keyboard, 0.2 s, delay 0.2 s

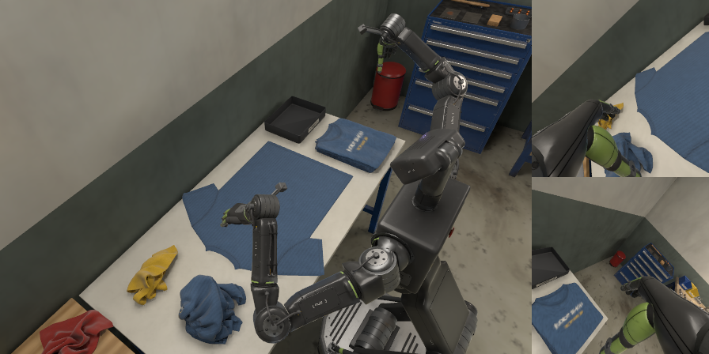R 417 769 1332, 0 100 1, 29 -1 96, 96, tips 15 -12 123, 21 106 124, 4 106 125, -13 107 122, -28 104 102. L -119 952 681, 0 100 0, 80 0 -60, 96, tips 15 12 123, 21 -106 124, 4 -106 125, -13 -107 122, -28 -104 102. Base. Camera 1294, -4 73 69, 100 6 0

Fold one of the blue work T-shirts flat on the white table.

B -2 -38 0.0
